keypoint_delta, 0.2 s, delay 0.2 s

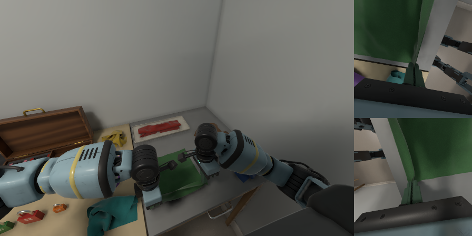R 108 513 274, 6 99 -15, -35 16 92, 2. L -83 509 195, 1 100 -4, 36 -5 -93, 2. Base. Head -17 37. Camera 1397, 0 60 80, 100 0 0

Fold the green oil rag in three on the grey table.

R483504542518485460515496466 L482502541514493466510501474 B500500500
